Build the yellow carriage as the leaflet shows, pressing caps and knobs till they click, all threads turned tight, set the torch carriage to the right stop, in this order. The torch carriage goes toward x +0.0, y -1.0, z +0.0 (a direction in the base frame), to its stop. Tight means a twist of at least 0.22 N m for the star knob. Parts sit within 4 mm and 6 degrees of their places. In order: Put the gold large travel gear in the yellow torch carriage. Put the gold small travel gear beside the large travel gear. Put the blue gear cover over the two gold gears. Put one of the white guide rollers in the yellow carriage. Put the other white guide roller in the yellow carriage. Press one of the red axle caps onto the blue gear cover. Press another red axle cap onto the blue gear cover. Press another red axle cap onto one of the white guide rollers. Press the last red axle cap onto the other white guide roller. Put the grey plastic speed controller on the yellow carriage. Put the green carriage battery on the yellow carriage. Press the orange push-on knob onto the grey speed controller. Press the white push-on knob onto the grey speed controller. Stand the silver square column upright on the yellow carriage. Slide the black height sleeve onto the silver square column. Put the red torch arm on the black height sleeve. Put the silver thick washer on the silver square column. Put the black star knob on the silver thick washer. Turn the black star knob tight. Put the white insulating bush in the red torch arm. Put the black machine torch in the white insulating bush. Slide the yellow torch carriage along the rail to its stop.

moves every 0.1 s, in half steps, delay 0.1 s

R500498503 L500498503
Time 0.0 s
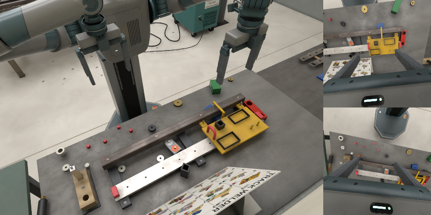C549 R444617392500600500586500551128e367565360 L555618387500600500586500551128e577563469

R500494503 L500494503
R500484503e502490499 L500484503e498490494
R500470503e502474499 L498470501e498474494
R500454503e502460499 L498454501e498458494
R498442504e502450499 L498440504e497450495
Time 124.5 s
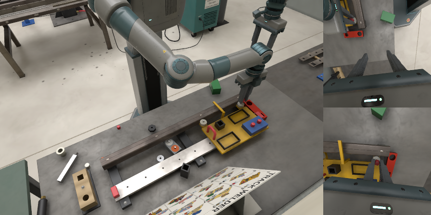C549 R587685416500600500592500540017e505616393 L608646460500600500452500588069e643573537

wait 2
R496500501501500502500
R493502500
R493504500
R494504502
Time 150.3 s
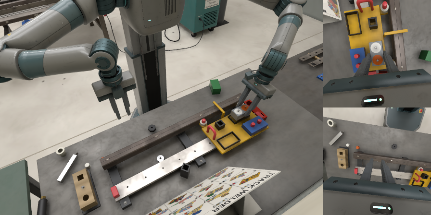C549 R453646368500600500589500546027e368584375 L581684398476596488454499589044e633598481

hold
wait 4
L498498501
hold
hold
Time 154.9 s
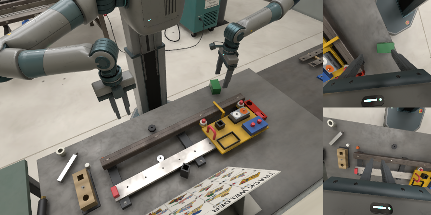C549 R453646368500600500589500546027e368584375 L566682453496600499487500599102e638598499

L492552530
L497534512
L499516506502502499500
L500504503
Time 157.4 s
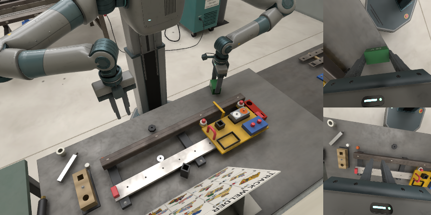C549 R453646368500600500589500546027e369584375 L564702461500600500494500600080e635609500

hold
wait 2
L500484500
L500464500500504500500
L499436496499512498500
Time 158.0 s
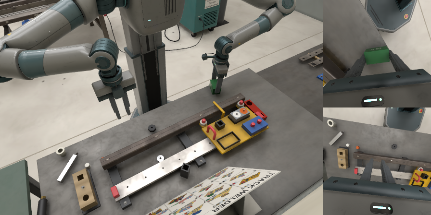C549 R453646368500600500589500546027e369584375 L564701461500600500494500600080e635609500

L499414491500520500500
L497396472500528500500e510432459
L497390451500534500500e508420443
L496402422500538500500e499420422
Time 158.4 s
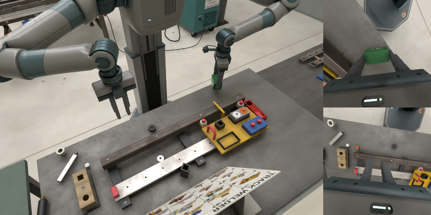C549 R453646368500600500589500546027e369584375 L564687458500600500507500600080e637599495

L495420397500540500500e489428412
L495448380500540500500e477446406
L493466370500538500500e469462404
L493482367497538500500e465472410
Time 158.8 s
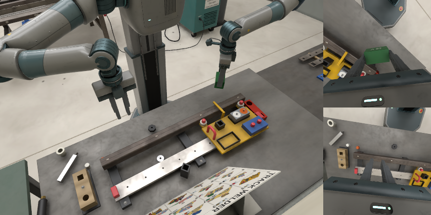C549 R453646368500600500589500546027e369584375 L563676443500600500527500596080e636590484

L492488365497538500500e463478414
L495492366497540500500e457484415
L495494366498538501500e453486418
L495494366498538501500e449488418
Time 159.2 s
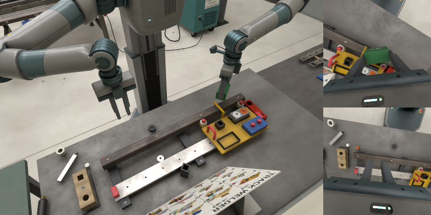C549 R453646368500600500589500546027e368584375 L562674420500600501548500588080e629586468

L495492366497538500500e445490419
L495492366497540500500e441492421
L495492366497540500500
L495494366497538500500
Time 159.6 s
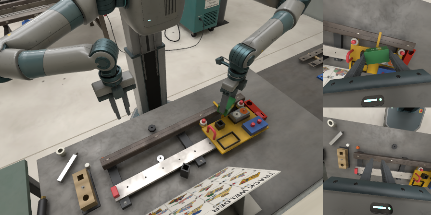C549 R453646368500600500589500546027e368584375 L561673396499600501567500574080e620584454

L495498369497538500500
L495516383497536500500
L497534404497534500500
L499548437497524500500
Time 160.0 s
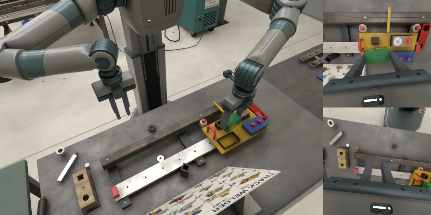C549 R453646368500600500589500546027e368584375 L561674373499600501582500557080e608585441

L501548467497516500500e463528475
L503534490e479522488
Le491508494
hold
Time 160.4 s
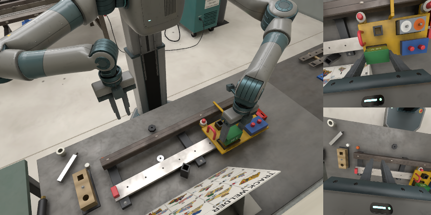C549 R453646368500600500589500546027e369584375 L560682365499600501588500547080e601590436

hold
L500496503
hold
L500498503494500499500
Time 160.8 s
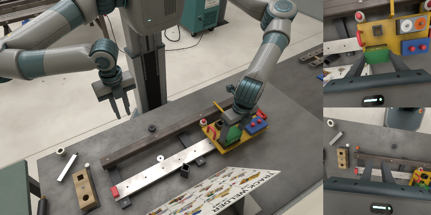C549 R453646368500600500589500546027e368584375 L560683365499600500588501547080e601590436

L498498504483500500500
L496500505478500501500
L498502504483500500500
L499504506
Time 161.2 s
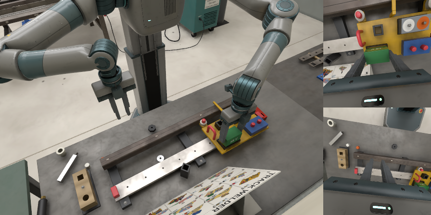C549 R453646368500600500589500546027e368584375 L560683365499600491588504546080e605591440

L501504509
L501502509503500500500
L502502506513500501500
L501504502517500500500
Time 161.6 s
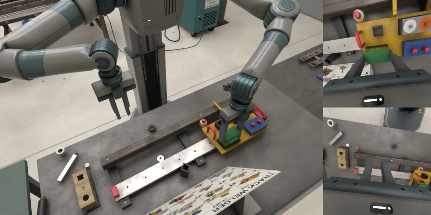C549 R453646368500600500589500546027e368584375 L560685366500600490588505546080e605591440

L500508500517500500500
L498512501512500499500
L500514500
L500512500
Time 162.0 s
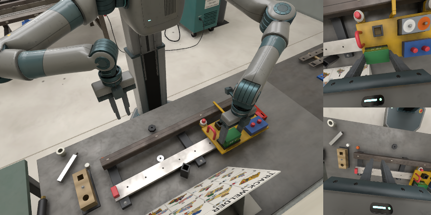C549 R453646368500600500589500546027e369584375 L560687365499600500588500547080e599593436

hold
hold
hold
L502500503500500500510
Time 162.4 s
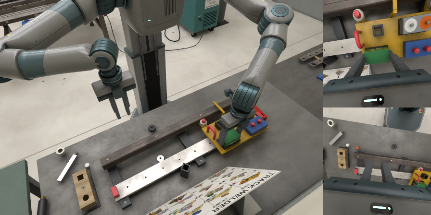C549 R453646368500600500589500546027e369584375 L560688365500600501589500547080e599594436

hold
hold
L500498503
R500500503500500500515 L500496503
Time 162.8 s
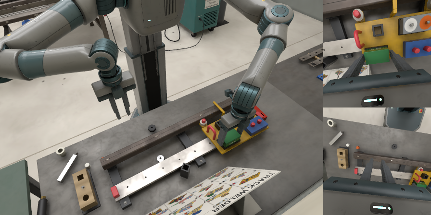C549 R453646368500600500589500546027e369584375 L560688365500600501589500547090e599594436

R489512498 L500482503
R477528492 L501462504
R461550484 L505438514
R447570477 L513424528e533452516
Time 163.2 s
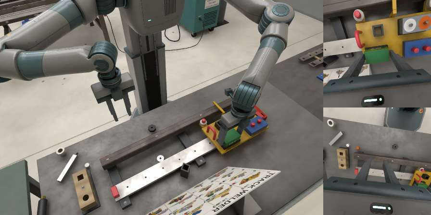C549 R451649367500600500589500546042e365584377 L560685365500600500588500547090e601591437

R433586469 L527436559e556456536
R426594465 L544456589e575466560
R422598463 L555476611e585478577
R422600463 L561484619e586480586
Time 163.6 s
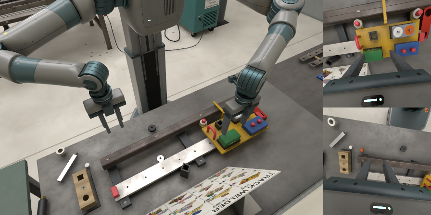C549 R441662362500600501589499546042e359584383 L564676373500600500589500547090e609585442

R422602463e476502525 L562486621e580482591
R424604463 L559486620
R436604469 L556486620
R450604479498498501500 L557488621
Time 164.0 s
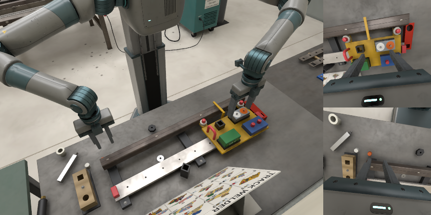C549 R428680355500600501589499546042e354584388 L574673392500600500588500547090e623581458

R472588488 L560488622
R487566495 L562486621
R494538499 L561486619e550484614
L559486620e544480616
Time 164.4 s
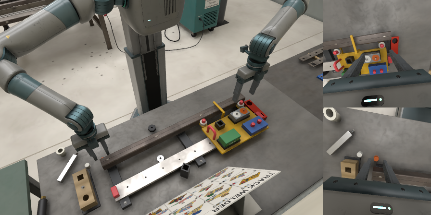C549 R421697352500600501588500547042e356589388 L585671415500600500589500546090e637579483

L559486620
L557486621
L558486619
L558488619
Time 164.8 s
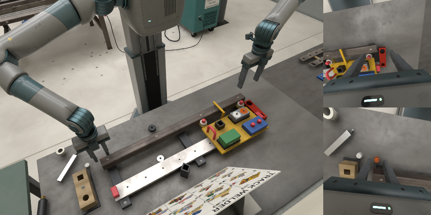C549 R421698352500600500588500547042e355590388 L594669433500600500589500546090e642577499

L555488611
L549488603e502490619
L539490582e498488597
L530492562
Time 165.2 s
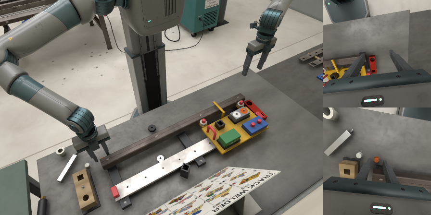C549 R421698352500600500588500547042e356589388 L604666453499600500589500546090e644575527

L517496537
hold
L502498506499500498500
hold
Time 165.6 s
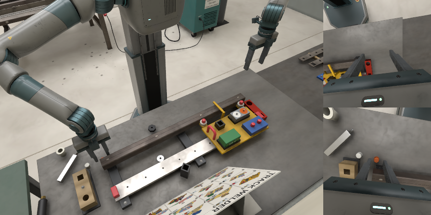C549 R421698352500600500588500547042e356589387 L607666459499600500589500546090e643575533

hold
hold
hold
hold
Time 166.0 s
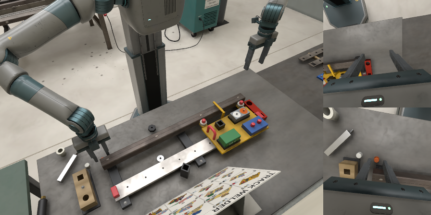C549 R421698352500600500588500547042e356589387 L607666460500600500589500547090e643575533

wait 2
R496514501
R493530500
R494540502
R497540502499500498500
R500530503
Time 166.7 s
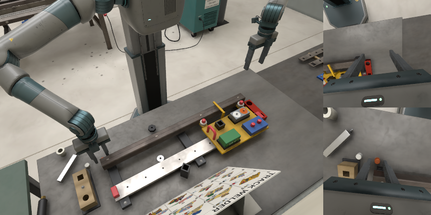C549 R420703352500600500588500547042e357592387 L607666460500600500589500547090e643575533

R501518502
hold
hold
R498498501
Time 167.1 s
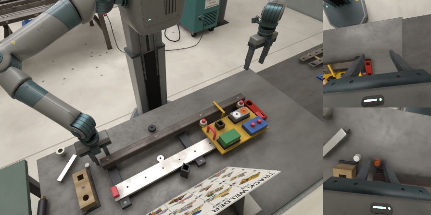C549 R420707352500600500588500547042e358593387 L607666459500600500589500547090e643575533

R498498501500500500460
R498498501500500500460
R498498501500500500477
hold
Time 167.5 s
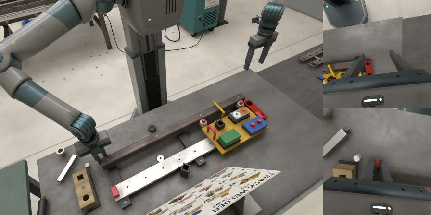C549 R420707352500600500588500547020e358593387 L607666459500600500589500547090e643575533

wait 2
R501484502
R501466502
R500438503
R501416504
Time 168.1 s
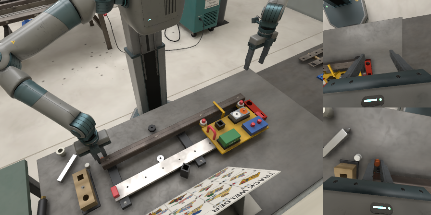C549 R420705352500600500588500547020e357592387 L607666459500600500589500547090e643575533

R503394505
R513384505
R544396513
R576422524
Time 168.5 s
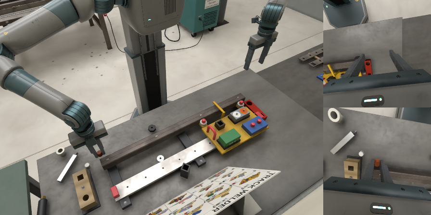C549 R422686352500600499588500547020e353584390 L607666460500600500589500547090e643575533

R605454533
R622476536
R628490538e583550433
R631494539e593548431
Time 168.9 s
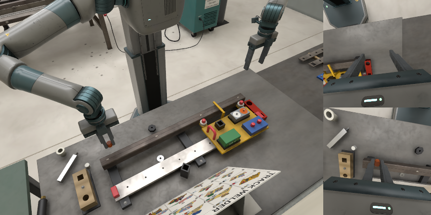C549 R439678357500600500588500547020e362590381 L607666459500600500589500547090e643575533

R630494540
R630494540
R628496541
R630496540
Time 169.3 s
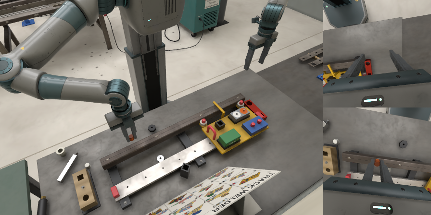C549 R459678363500600500588500547020e375596373 L607666459500600500589500547090e643575533

R628496538
R628494538
R628494538
R628494541
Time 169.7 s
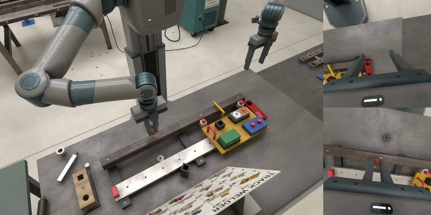C549 R481677370500600500588500547020e396605365 L607666460500600500589500547090e643575533

R627496540
R627496540
R628496538
R628494538499498498500
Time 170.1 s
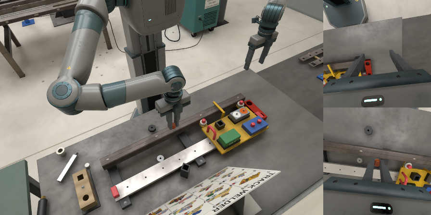C549 R503677376500600500588500547020e420610361 L607666460500600500589500547090e643575533

R628494538
R627494540
R626494538
R626494538
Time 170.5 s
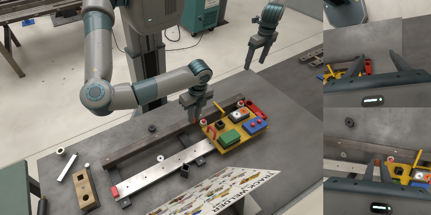C549 R525676383500600500588500548020e443613361 L607666460500600500589500547090e643575533

R627494537
R628494538
R628494538
R627494540
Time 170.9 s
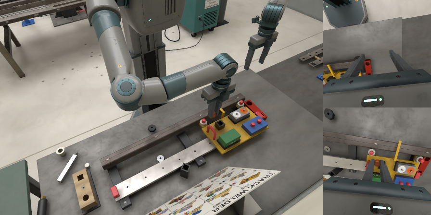C549 R550675390499600500588500547020e472612368 L607666460500600500589500547090e643575533

R626496538
R624496536
R619496535e610488568
R607500532
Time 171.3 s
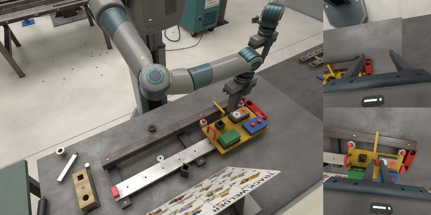C549 R570675396499600500588500547020e487610375 L607666460500600500589500547090e643575533

R572516522
R535530512
R510528503
hold
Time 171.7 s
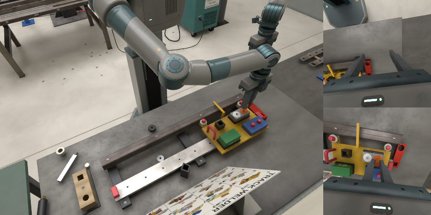C549 R585678400500600500588500548020e500610385 L608666460500600500589500547090e643575533

hold
hold
hold
hold
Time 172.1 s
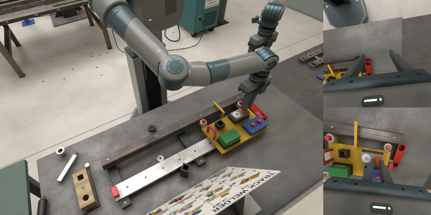C549 R585680400500600500588500548020e500610385 L607666460500600500589500547090e643575533

R496498501
R496500501
R493502500
R492504503
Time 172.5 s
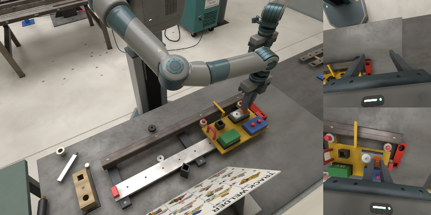C549 R585680400500600500588500548020e500610385 L607666460500600500589500547090e643575533

R494504502
R496506501
R497508500
R497512502
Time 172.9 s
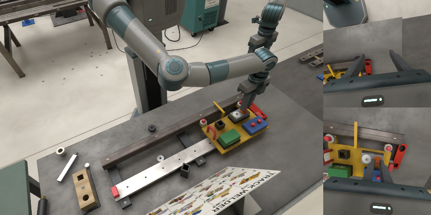C549 R584681400500600500588500548020e500611385 L607666460500600500589500547090e643575533

R497514502
R497514502
R497512500
R497510500
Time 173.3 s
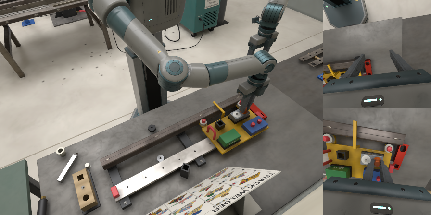C549 R584683400500600500588500548020e500612386 L607666460500600500589500547090e643575533

R497514500
R496516501
hold
R496512501
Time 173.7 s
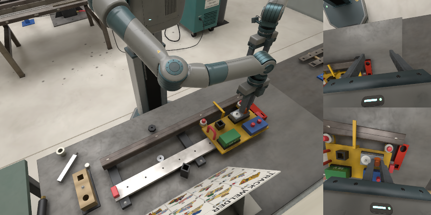C549 R584684400501600500588500548020e500612386 L607666460500600500589500547090e643575533

R497500500
R497494500
hold
hold
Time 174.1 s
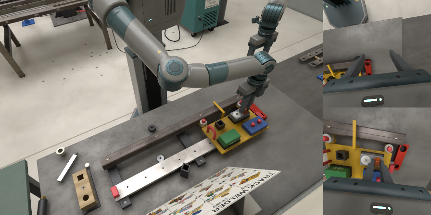C549 R584684400500600500588500548020e500612386 L608666460500600500589500547090e643575533

hold
R496496501
R497500502500500500511
hold
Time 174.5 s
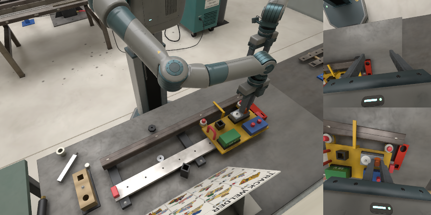C549 R584684400500600500588500548020e500612386 L607666460500600500589500547090e643575533

hold
hold
R497496500
R497482500
R494462499
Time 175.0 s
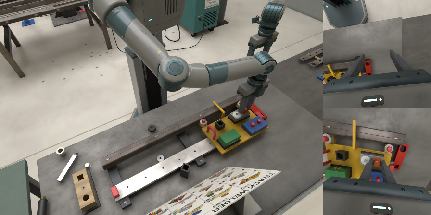C549 R584684400500600500588500548031e500612386 L607666460500600500589500547090e643575533

R486436498
R470420492e482472471
R437432484
R404456473500500500512
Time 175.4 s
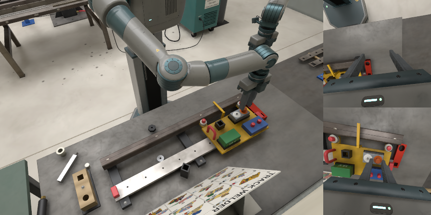C549 R582675400500600500588500548031e498608383 L607666460500600500589500547090e643575533

R381482465
R372496462 L497498500
R368506464e386518447
R368508464e380518453
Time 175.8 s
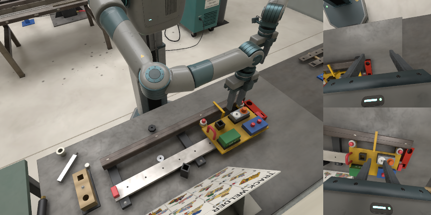C549 R562670393501600499588499548043e477609369 L607666459500600500589500546090e643575533

R368508464e380516460
R368508464
R368508464
R368510464
